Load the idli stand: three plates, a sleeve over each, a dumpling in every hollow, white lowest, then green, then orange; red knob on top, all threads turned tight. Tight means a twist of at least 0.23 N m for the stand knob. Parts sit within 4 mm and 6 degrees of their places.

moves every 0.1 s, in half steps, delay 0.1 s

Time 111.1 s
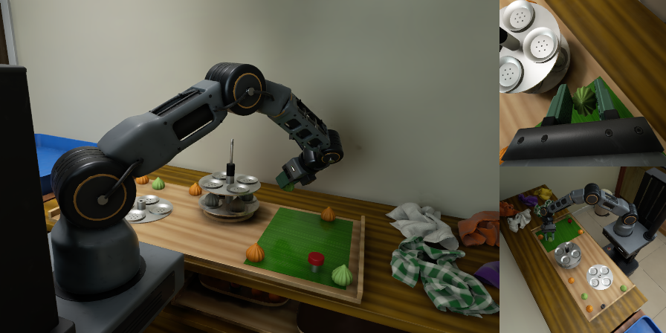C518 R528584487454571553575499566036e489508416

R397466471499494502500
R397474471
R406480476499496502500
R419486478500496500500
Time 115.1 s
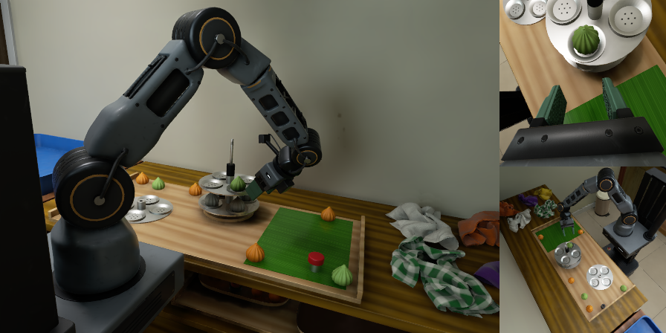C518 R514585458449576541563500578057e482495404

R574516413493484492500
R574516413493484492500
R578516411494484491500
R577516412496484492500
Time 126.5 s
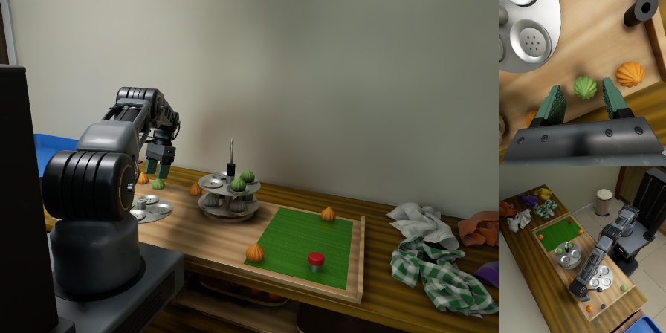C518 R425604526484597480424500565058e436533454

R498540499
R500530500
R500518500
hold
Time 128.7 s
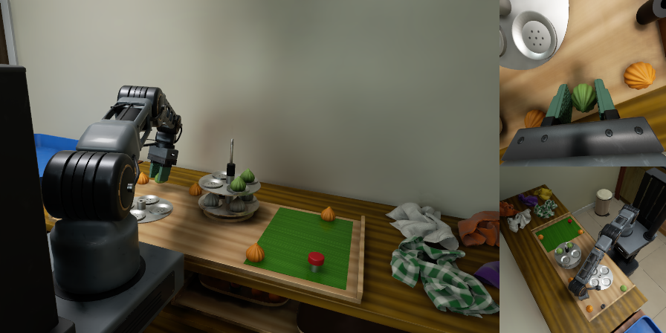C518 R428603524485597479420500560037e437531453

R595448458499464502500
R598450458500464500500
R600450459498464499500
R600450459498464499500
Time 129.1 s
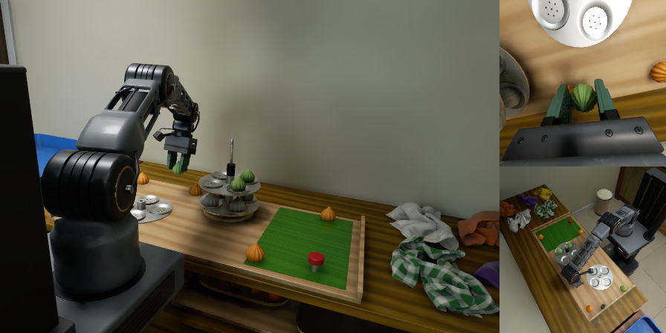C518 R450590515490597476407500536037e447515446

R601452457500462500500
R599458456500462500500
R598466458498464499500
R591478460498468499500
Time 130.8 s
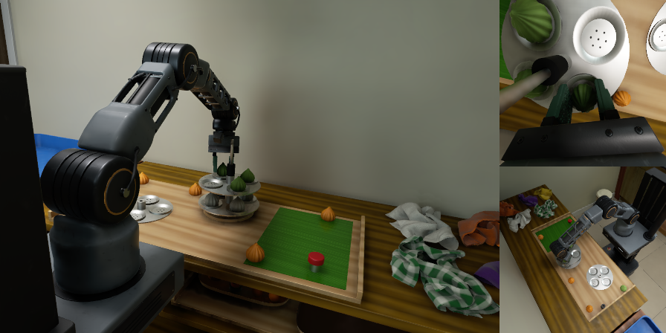C518 R485587499502597474400500492037e459508438

R500502500
hold
hold
hold
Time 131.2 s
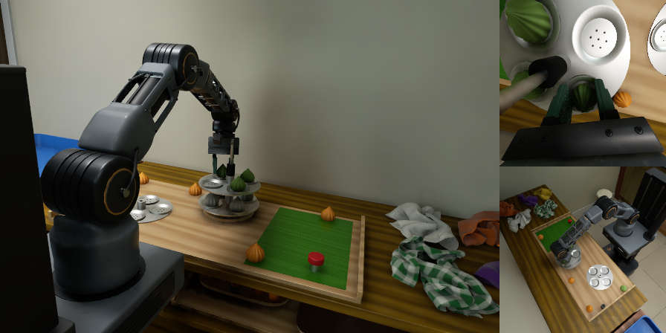C518 R485587499502597474400500492037e459508438

R500500500500500500521
hold
hold
hold
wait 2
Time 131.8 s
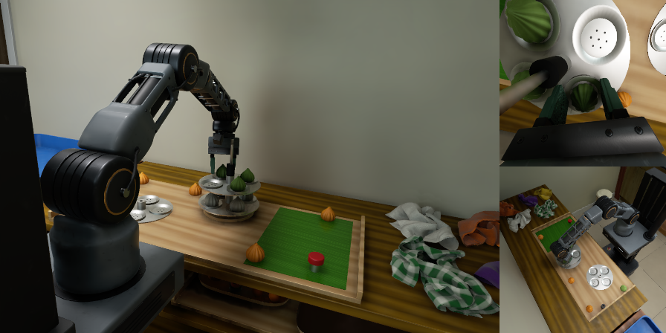C518 R485587499502597474400500492056e459508438

hold
hold
R496488502498496499500
R492476504498492499500
R480458507498486499500
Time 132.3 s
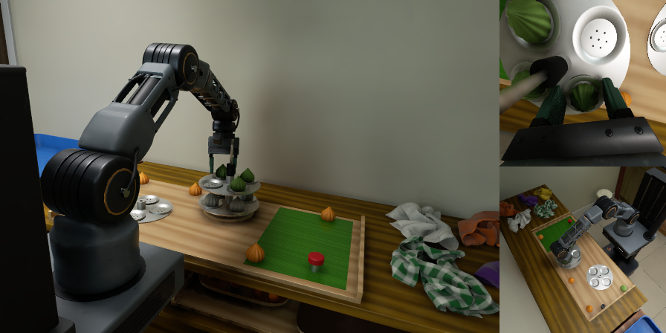C518 R484587499502596474400500491058e459508438

R462448507497480500500
R436456500496472499500
R411474489491468498500
R397496481492464497500
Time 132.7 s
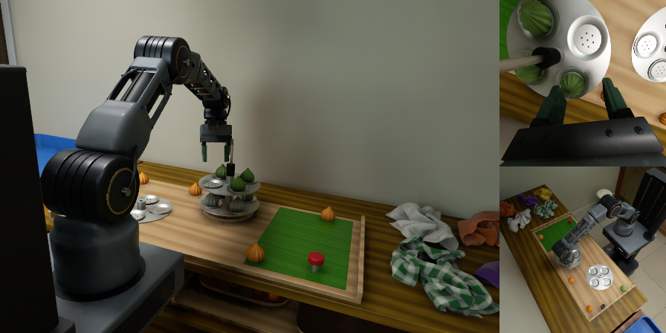C518 R477578500507596473403500477058e453504436

R395514475492464497500
R395524470492464497500
R397526471492466497500
R396526473494466498500
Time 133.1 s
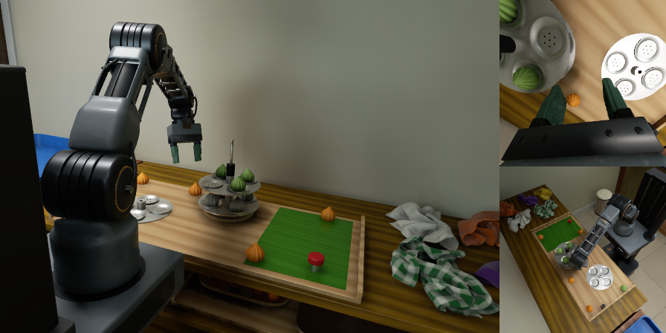C518 R455579495517594470412501452058e442499433

R396524473494466498500
R394524472494466495500
R396524473494466495500
R397526474495466496500
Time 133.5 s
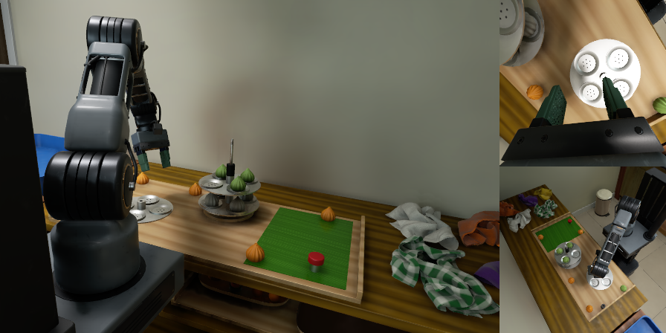C518 R432585489527592471427500431058e430498431

R396526473496466495500
R397524471495466494500
R396524473495466494500
R396526476496466495500
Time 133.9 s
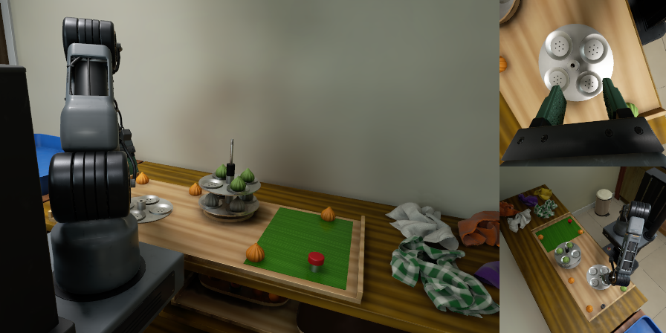C518 R410590484538589476447500415058e418500430

R402526475496466495500
R415528477498472496500
R435530484500478497500
R462528492500486497500
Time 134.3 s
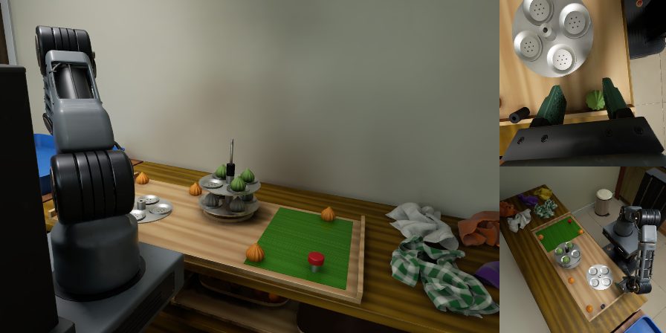C518 R389596478547587484469500405058e405505429

R482524497
R496514499
R500504500
hold
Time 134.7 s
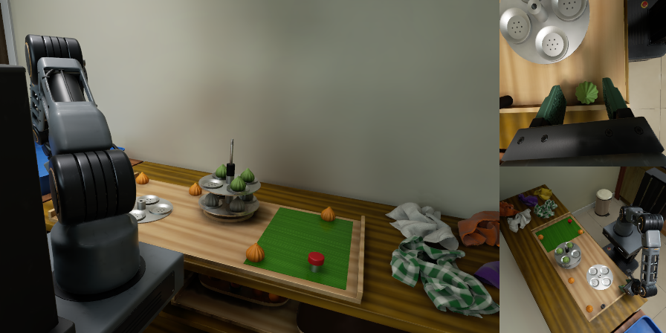C518 R384601477549586487475500403058e401509429

hold
hold
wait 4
R501514498
R501530498
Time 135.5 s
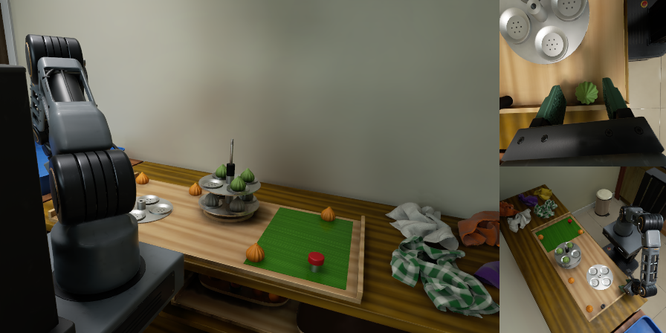C518 R384601477549586487474500403058e401509429

R501540498
R501538498
R501530498
R500518500
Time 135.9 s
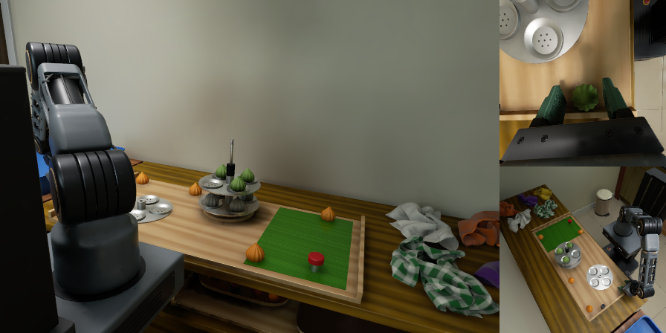C518 R384608477549586487474500403058e399512431

R500508500
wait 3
R500500500500500500478
hold
hold
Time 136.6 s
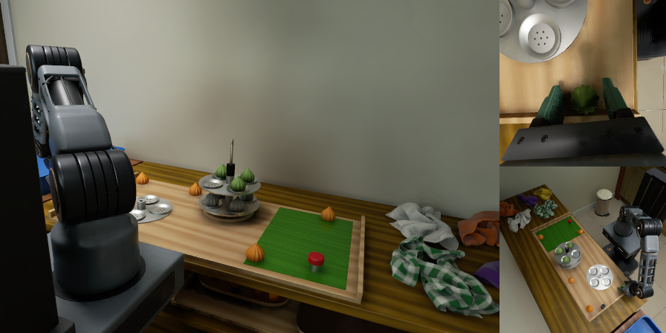C518 R384610477549586487474500403058e399513432

hold
hold
hold
hold
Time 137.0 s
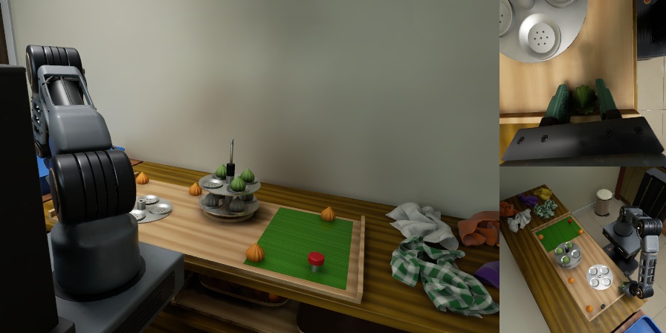C518 R384610477549586487474500403038e399513432

hold
R500488500
R504476501
R517460500500498500500
R535448503500496500500
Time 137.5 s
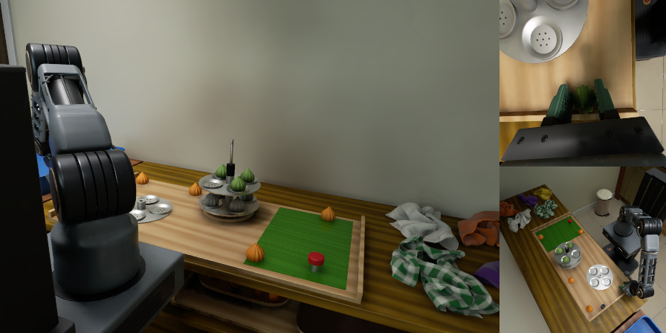C518 R384608477549586487474500403037e400512431

R561442505500494500500
R582444506500492500500
R596454504500490500500
R602462506500490500500
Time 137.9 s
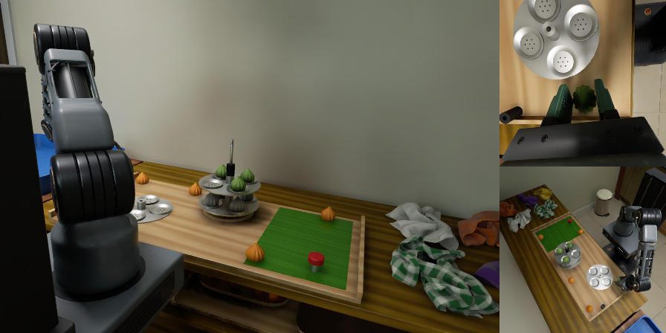C518 R396597478549587489478500402037e408502427

R605470505500490500500
R605474505500490500500
R605474505498488499500
R606474508498488499500
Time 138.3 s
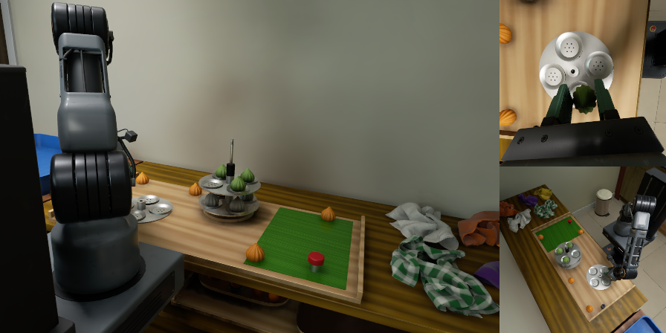C518 R418590479549587493486500401037e420493423

R607476507500490500500
R607476507501490498500
R607474507501490498500
R604476507500490500500
